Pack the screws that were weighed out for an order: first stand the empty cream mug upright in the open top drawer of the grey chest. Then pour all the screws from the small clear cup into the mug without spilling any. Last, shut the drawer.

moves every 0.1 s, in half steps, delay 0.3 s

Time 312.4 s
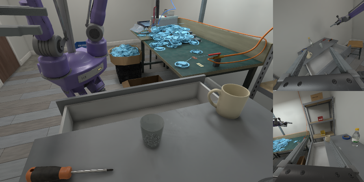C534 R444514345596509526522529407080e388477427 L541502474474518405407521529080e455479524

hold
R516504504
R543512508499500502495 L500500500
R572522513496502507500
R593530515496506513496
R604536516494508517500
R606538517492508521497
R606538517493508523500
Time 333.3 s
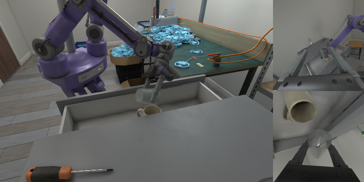C534 R502591364463557427556451433059e439502431 L541502474474518405407521529080e455479524

R505480480515500465500
R507480477516500463500
R506482474518502464500
R504484473517502466500
R505488471515502465500
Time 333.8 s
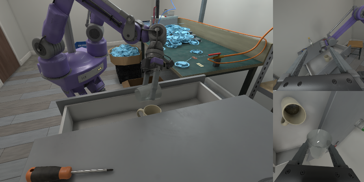C534 R504585359484576437538446425059e426491430 L541502475474518405407521529080e455479524

R508490470515500465500
R508492470515500465500
R506492470515502465500
R506494470516502463500
R506496470516502463500
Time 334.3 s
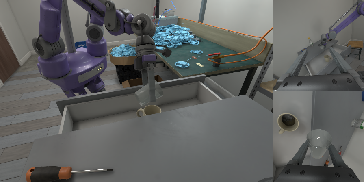C534 R505581351510586450520449416059e417485429 L541502475474518405407521529080e455479524

R507498468515502465500
R507498468515500465500
R505498467515500465500
R504496469517502466500
R506496470517502466500
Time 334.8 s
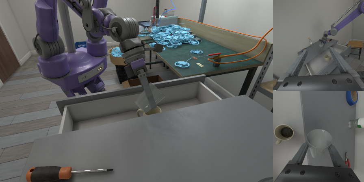C534 R507580343537585462503458409059e412484425 L541502475474518405407521529080e455479524

R507494468516502463500
R505494467516502463500
R505496467515502465500
R506500470515500465500
R506504470516500463500
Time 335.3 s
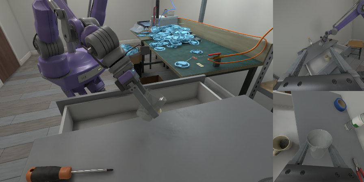C534 R509579334563573473490473404059e410486419 L541502474474518405407521529080e455479524

R504508470518502464500
R504518470517502466500
R504528473513502469500
R503534481508500479500
R501536489504500491500
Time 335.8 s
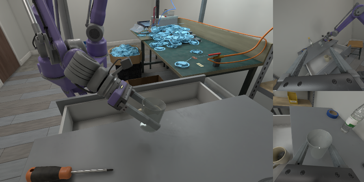C534 R510580326583553481483492402059e413493408 L541502474474518405407521529080e455479524

R500528496
R500520500
R500510500
hold
hold
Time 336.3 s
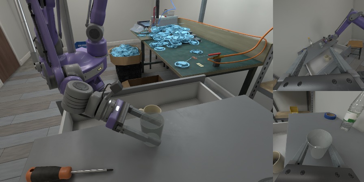C534 R510588322589542483482500402059e415500400 L541502474474518405407521529080e455479524

hold
R500500500500500500521
hold
hold
hold
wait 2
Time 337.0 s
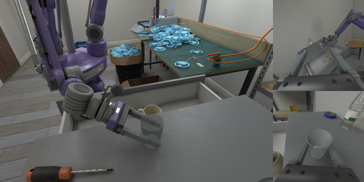C534 R510588322589543483482500402070e415500400 L541502474474518405407521529080e455479524

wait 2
R485494504
R470484507
R445472513
R427466522
R424470545496498504500
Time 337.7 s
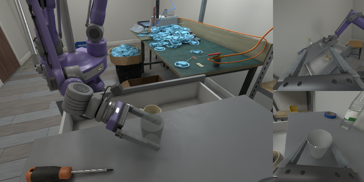C534 R507587323589543483482500402080e414498401 L541502474474518405407521529080e455479524

R437478567492496512496
R460492589488492519500
R481506600483490525484
R491512603479490528500
R491512603479490530486
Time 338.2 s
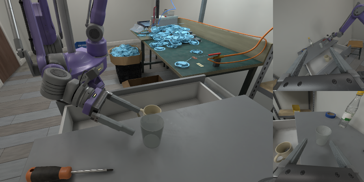C534 R491581337586548483485493401080e405486414 L541502474474518405407521529080e455479524

R490512605480490530500
R491512603481490529487
R489512602479490528500
R489512602479490530488
R489510602480490530500
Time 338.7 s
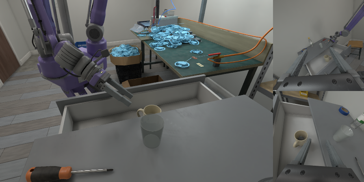C534 R489584362574565480497474403045e398477434 L541502474474518405407521529080e455479524

R490510600481488529488
R490510600481488529500
R490512600480490530492
R488510599479490530500
R489512598479490528495
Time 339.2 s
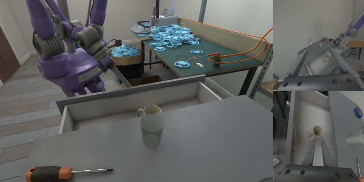C534 R486586389557578473515458410015e386473447 L541502475474518405407521529080e455479524

R489524593481490529500
R492542583481490529500
R496568558483492525500
R498588530488494519500
R500584509494496513500
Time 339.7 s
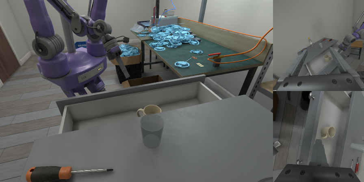C534 R483591415538584462535448422000e388473445 L541502474474518405407521529080e455479524

R499566497
R500536496
R499512497
hold
hold
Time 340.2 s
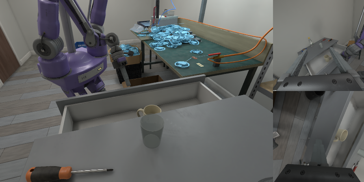C534 R483611420530585456544447428000e413480445 L541502474474518405407521529080e455479524

R504500493
R505500485
R507500477
R508500470
R510500462
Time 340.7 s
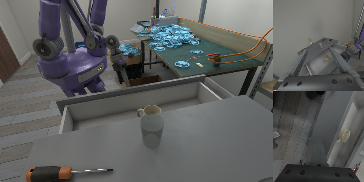C534 R483611419530585456544447428000e413480444 L541502475474518405407521529080e455479524

R511500456
R515498438
R521500417
R524500402
R525500401
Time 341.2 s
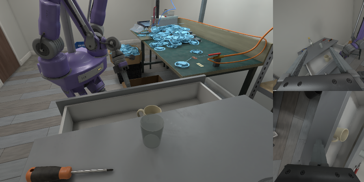C534 R485611411530585457545448427000e413481441 L541502475474518405407521529080e455479524

R525500401
R526500403
R527500402
R527500402
R528500400
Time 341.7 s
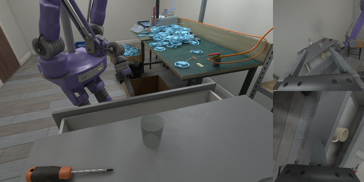C534 R491611388530585457545448427000e416484434 L541502475474518405407521529080e455479524

R526500403
R524500411
R521500423
R517500439
R513500455
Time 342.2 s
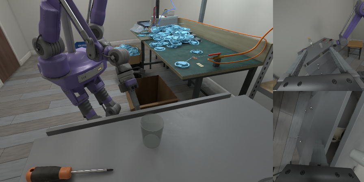C534 R497611365529586457545448427000e420488426 L541502475474518405407521529080e455479524

R509500469
R508500475
R506500479
R506500483
R504500487
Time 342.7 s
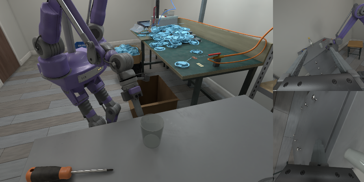C534 R500611353529585457544448427000e422491422 L541502475474518405407521529080e455479524

R505500489
hold
R504500491
hold
hold
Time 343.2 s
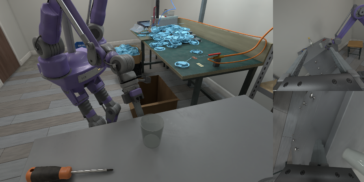C534 R500611351529585457544448427000e423492421 L541502475474518405407521529080e455479524

R499496511
R493490532498500499530
R487478558
R482464572498498499540
R479450572498500499540
R484442564500500500540
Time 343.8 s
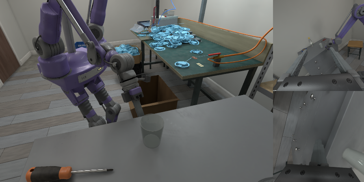C534 R500609355530585457544448427006e420489424 L542502474474518405407521529080e455479524

R489448548500500500538
R492460534
R496478518
R497492505
hold
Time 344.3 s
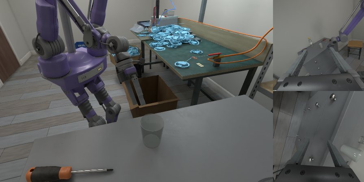C534 R495596371530585456544447428078e408480435 L541502474474518405407521529080e455479524

hold
hold
hold
hold
hold
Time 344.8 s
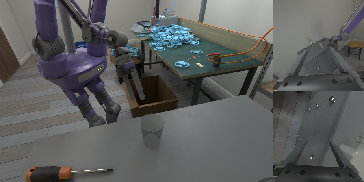C534 R495594373530585456544447428080e407479436 L541502474474518405407521529080e455479524

hold
hold
hold
hold
hold
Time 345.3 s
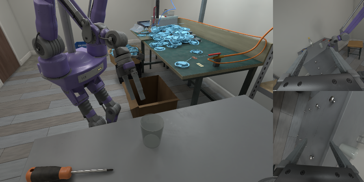C534 R495595373530585456544447428080e407479436 L541502474474518405407521529080e455479524

done
